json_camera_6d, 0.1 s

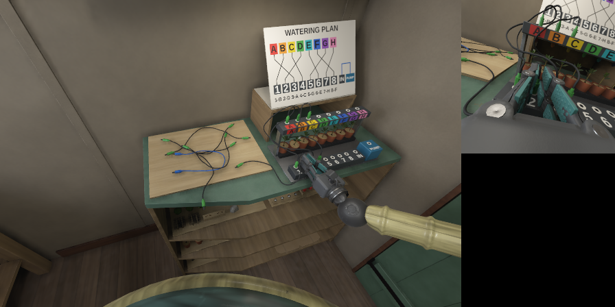R 292 30 787, -36 -65 67, 93 -25 27, 10. Base. Camera 1520, 0 -72 -70
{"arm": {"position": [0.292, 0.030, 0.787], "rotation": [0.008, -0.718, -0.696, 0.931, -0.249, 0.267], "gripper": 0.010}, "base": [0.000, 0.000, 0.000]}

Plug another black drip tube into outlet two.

{"arm": {"position": [0.291, 0.030, 0.786], "rotation": [0.008, -0.712, -0.702, 0.931, -0.250, 0.265], "gripper": 0.022}, "base": [0.000, 0.000, -0.001]}
